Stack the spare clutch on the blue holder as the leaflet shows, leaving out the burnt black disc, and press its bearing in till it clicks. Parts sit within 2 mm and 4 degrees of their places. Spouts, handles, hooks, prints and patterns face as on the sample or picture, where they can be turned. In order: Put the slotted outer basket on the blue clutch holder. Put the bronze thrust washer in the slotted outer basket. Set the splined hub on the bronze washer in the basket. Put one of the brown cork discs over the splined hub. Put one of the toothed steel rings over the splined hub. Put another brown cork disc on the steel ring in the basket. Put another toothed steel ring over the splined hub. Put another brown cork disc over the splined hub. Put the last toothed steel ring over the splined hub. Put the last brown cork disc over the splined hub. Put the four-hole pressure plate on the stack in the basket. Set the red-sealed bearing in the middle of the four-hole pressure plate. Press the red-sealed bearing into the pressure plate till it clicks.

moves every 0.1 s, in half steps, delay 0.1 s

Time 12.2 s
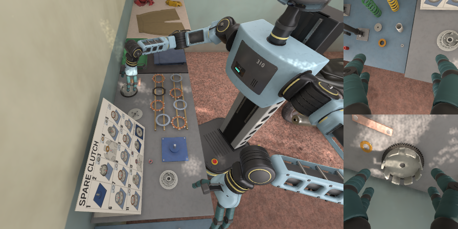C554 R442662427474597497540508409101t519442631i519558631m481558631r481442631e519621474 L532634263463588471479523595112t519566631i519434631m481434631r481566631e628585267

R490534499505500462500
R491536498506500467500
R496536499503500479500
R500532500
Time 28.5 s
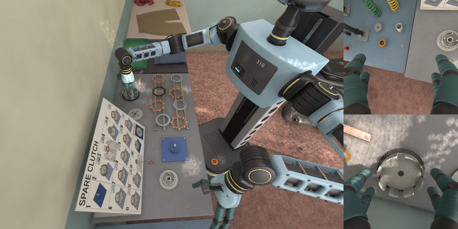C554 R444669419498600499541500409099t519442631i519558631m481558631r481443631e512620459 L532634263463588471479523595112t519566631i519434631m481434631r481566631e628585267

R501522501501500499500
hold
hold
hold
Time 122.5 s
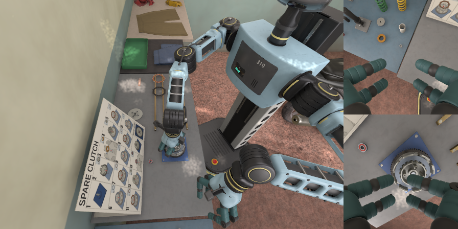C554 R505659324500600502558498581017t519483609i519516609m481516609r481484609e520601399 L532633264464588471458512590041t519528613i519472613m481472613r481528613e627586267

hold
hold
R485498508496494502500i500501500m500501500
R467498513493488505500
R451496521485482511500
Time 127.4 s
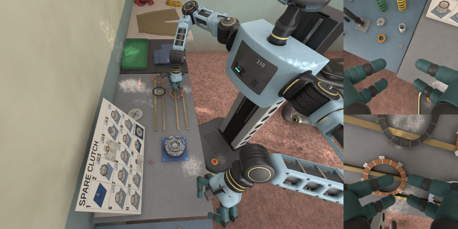C554 R512675430501600500470500596018t519483609i519517609m481517609r481484609e533595499 L532633264464588471458512590041t519528613i519472613m481472613r481528613e627586267

R501532499
R501518501
R501508501
hold
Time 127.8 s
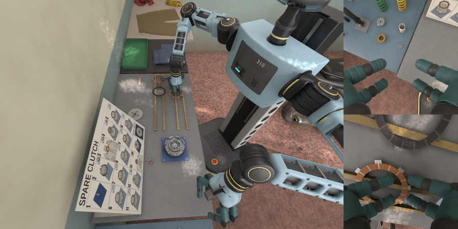C554 R512680430500600500469500595018t519483609i519517609m481517609r481484609e531596498 L532633264464588471458512590041t519528613i519472613m481472613r481528613e627586267

hold
Rt500505500i500495500m500495500r500505500
hold
Rt500505500i500495500m500495500r500505500
Rt500505500i500495500m500495500r500505500
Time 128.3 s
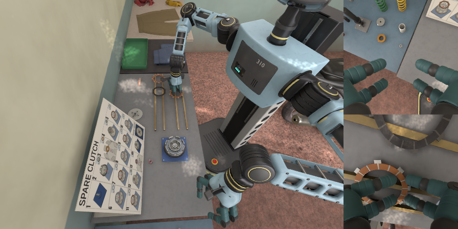C554 R512681430500600500469500595010t519487609i519513609m481513609r481487609e531596498 L532633264464588471458512590041t519528613i519472613m481472613r481528613e627586267

Rt500505500i500495500m500495500r500505500
Rt500501500i500499500m500499500r500505500
Rt500501498i500497498m500497498r500503498
Rt500502497i500496496m500496496r500503496
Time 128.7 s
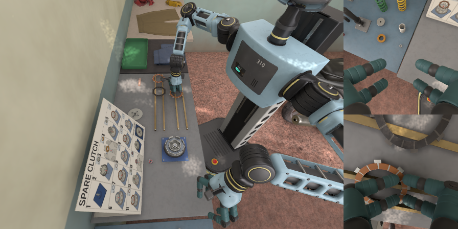C554 R512680430500600500469500595004t519490610i519510610m481511610r481491610e531596498 L532633264464588471458512590041t519528613i519472613m481472613r481528613e627586267

Ri500496497
Ri500497498m500496497r500503497
Rm500497498
hold
hold
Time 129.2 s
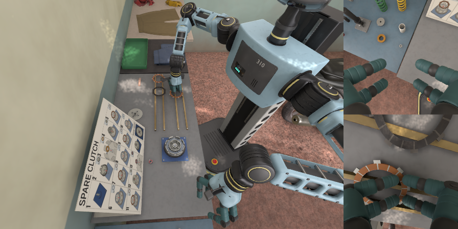C554 R512681430500600500469500595004t519490609i519510609m481510609r481490609e531596498 L532633264464588471458512590041t519528613i519472613m481472613r481528613e627586267

R500482497
R495464493
R486446477498498509500
R474438457497496519500e480490487
R465444441493494529500e471494479
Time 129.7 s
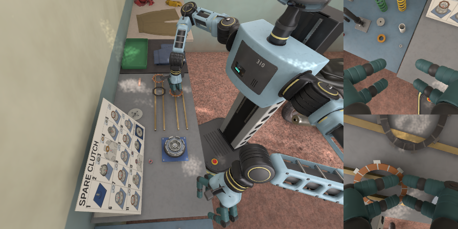C554 R511675428498600499469500595004t519490609i519510609m481510609r481490609e531595498 L532633264464588471458512590041t519528613i519472613m481472613r481528613e627586267

R457456431487494535500e466496472
R453468424483492536500
R449476419482492538500
R445482412480490533500
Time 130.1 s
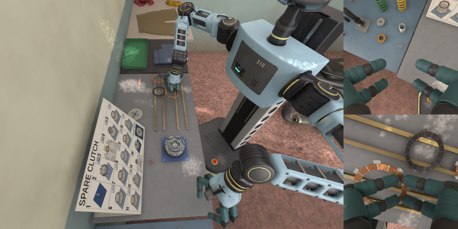C554 R503667416479598493465500594004t519490609i519510609m481510609r481490609e526595493 L532633264464588471458512590041t519528613i519472613m481472613r481528613e627586267

R443486402480488531500
R446488396481486524500
R451488390485486516500
R464486386490484508500
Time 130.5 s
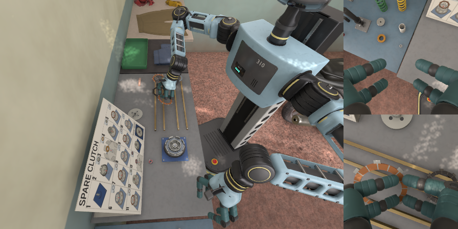C554 R492664399463591480459503591004t519490609i519510609m481510609r481490609e517597484 L532633264464588471458512590041t519528613i519472613m481472613r481528613e627586267

R478486382494482503500
R494484381498478496500e456498400
R511486381504476493500
R529486385512476487500
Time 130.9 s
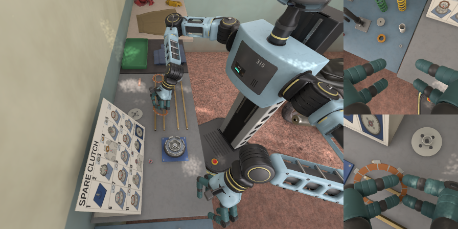C554 R487662377463589473449505586004t519490609i519510609m481510609r481490609e508598467 L532633264464588471458512590041t519528613i519472613m481472613r481528613e627586267

R540488391518476484500
R546490399523478481500
R545496409529480480500
R541502416532484480500
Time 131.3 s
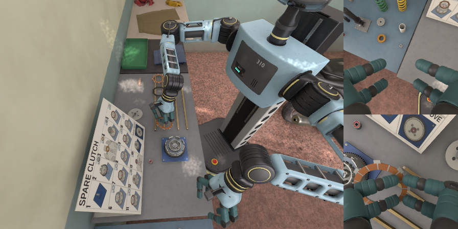C554 R493660357476595479437502578004t519490609i519510609m481510609r481490609e503597445 L532633264464588471458512590041t519528613i519472613m481472613r481528613e627586267

R537508423533486481500
R535512432532488486500
R533514443529490489500
R526516453520492493500
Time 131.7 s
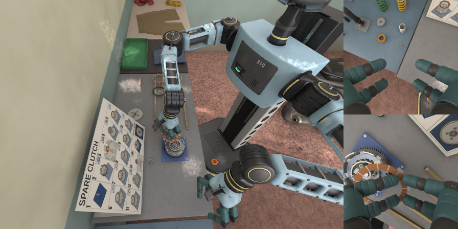C554 R500661343489599498430494571004t519490609i519510609m481510609r481490609e507597420 L532633264464588471458512590041t519528613i519472613m481472613r481528613e627586267

R521516465511494497500
R513512480
R507506493500498500500
hold
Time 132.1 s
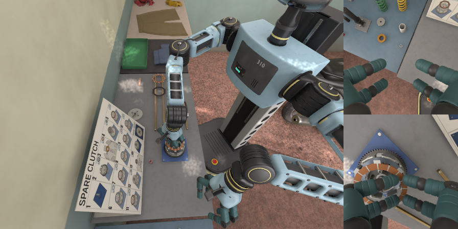C554 R504664335493599508427489567004t519490609i519510609m481510609r481490609e514599407 L532633264464588471458512590041t519528613i519472613m481472613r481528613e627586267

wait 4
R500498503
hold
hold
R499510504501500501500
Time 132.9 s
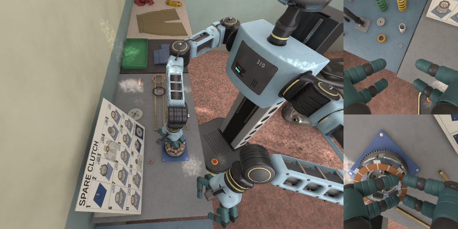C554 R504665335492599507426490567004t519490609i519510609m481510609r481490609e514599407 L532633264464588471458512590041t519528613i519472613m481472613r481528613e627586267

R499520504
R500524503500500503500
R501522501
hold
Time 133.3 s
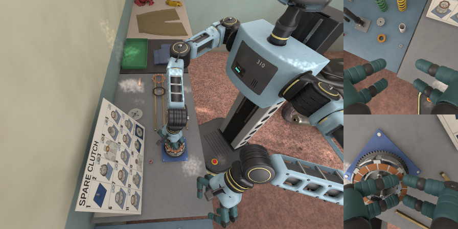C554 R504668335491599508427488567004t519490609i519510609m481510609r481490609e514600406 L532633264464588471458512590041t519528613i519472613m481472613r481528613e627586267

hold
R502500504
hold
hold
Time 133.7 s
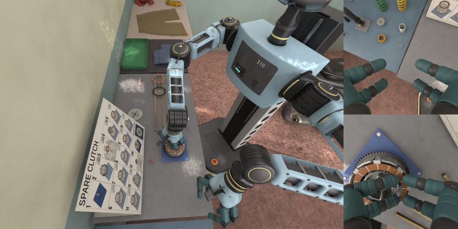C554 R504669335491599508427488567004t519490609i519510609m481510609r481490609e514601406 L532633264464588471458512590041t519528613i519472613m481472613r481528613e627586267

Rt500502499i500498500r500503499
Rt500501500i500499500m500499500r500501500
Rt500499500i500501500m500501500r500499500
Rt500497500i500503500m500503500r500496500
Ri500503500
R500498503t500498500
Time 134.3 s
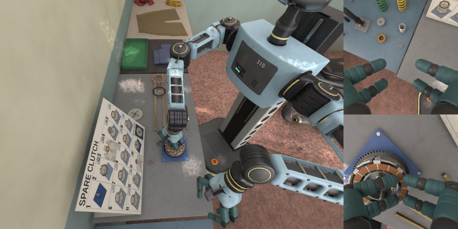C554 R504669335491599508427488567006t519489609i519511609m481511609r481489609e514601406 L532633264464588471458512590041t519528613i519472613m481472613r481528613e627586267

R500490503t500499500
R500478503t500499500i500501500m500501500
R501466501
R501456501
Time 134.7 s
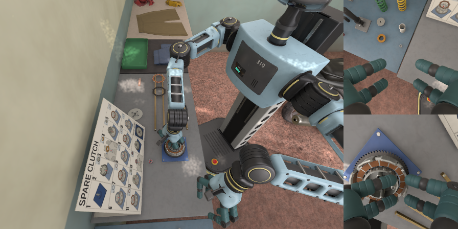C554 R504668335491599508427488567010t519487609i519513609m481513609r481487609e514600407 L532633264464588471458512590041t519528613i519472613m481472613r481528613e627586267

R500456503
R500464503
R500476503
hold
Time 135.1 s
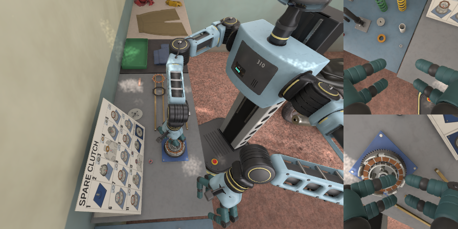C554 R504661335491599507427488567011t519486609i519514609m481514609r481486609e513597407 L532633264464588471458512590041t519528613i519472613m481472613r481528613e627586267

hold
hold
R497498524t500495500i500505500m500505500r500495500
R492498550499502499500
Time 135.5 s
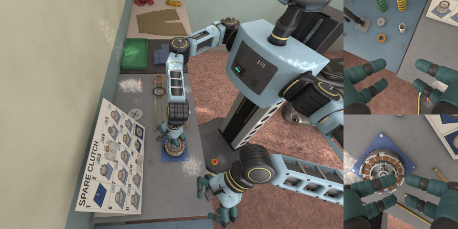C554 R504659335491599508427488567011t519486609i519514609m481514609r481486609e513596407 L532633264464588471458512590041t519528613i519472613m481472613r481528613e627586267

R485496581
R482494603497504497500
R480494617498504496500
R482496624498506496500
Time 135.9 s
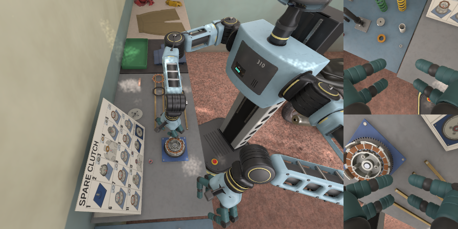C554 R501659347492599506427490568021t519482609i519518609m481519609r481482609e507595420 L532633264464588471458512590041t519528613i519472613m481472613r481528613e627586267

R483496625
R486496625500504497500
R489498625500504497500
R490500626498506496500
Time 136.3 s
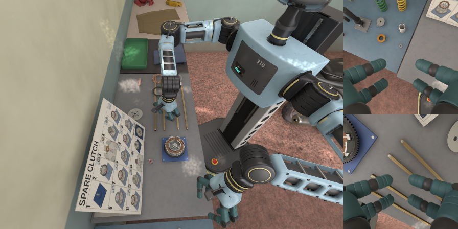C554 R498658369493600505429492570021t519481609i519519609m481519609r481482609e503595443 L532633264464588471458512590041t519528613i519472613m481472613r481528613e627586267

R495500628
R497502628498504496500
R503504627500504497500
R507504626500504497500
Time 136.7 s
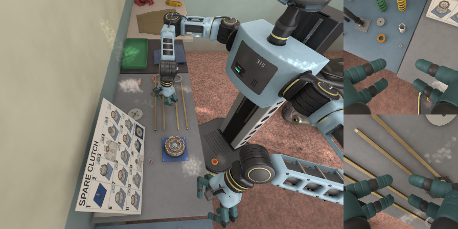C554 R497658392495600503431494572021t519481609i519519609m481519609r481482609e507594466 L532633264464588471458512590041t519528613i519472613m481472613r481528613e627586267

R513506625501504496500
R519508625501504496500
R524512625500504497500
R528514623500504497500
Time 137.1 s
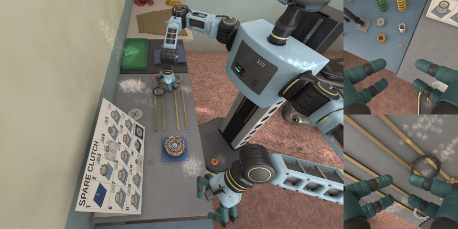C554 R499659414497600502432496574021t519481609i519519609m481519609r481482609e519594486 L532633264464588471458512590041t519528613i519472613m481472613r481528613e627586267

R530516622500504497500
R531518620500504497500
R530522619500504497500
R529524616e614488547 Le499500499
